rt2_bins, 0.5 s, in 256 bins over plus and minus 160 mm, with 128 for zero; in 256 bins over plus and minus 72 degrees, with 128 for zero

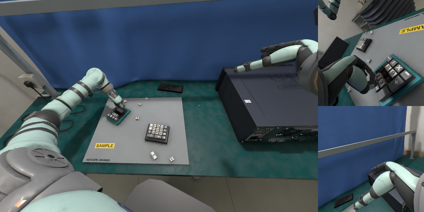R 449 -39 440, 44 70 -56, 86 -51 4, 81, tips 13 -10 103, 18 89 104, 3 90 105. L 422 455 64, 1 5 -100, 7 100 5, 0, tips 14 -33 91, 16 -42 92, 6 -37 61. Base. Camera 143 37 593, 55 31 -77, 43 -90 -6

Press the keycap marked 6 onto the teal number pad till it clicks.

0 128 128 128 128 128 128 0 128 128 128 128 128 128 128 128 128 140 120 128 127 129 149 221 127 141 130 126 112 130 128 128 130 128 128 128
